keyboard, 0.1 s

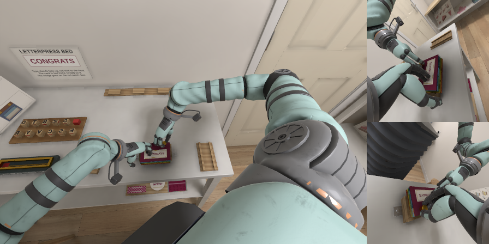R -44 546 324, 1 100 1, -70 1 -72, 9, tips 12 30 104, 19 51 105, 4 51 105. L -124 552 256, 1 100 2, -72 2 -69, 53, tips 13 -7 104, 18 -72 105, 3 -72 105. Base. Head -40 49. Camera 1414, 4 79 61, 100 -5 0

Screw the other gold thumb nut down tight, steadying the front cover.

R> f1 e11 x9 thumb 0 -2 1 index -1 3 0 L> z2 index 0 0 1
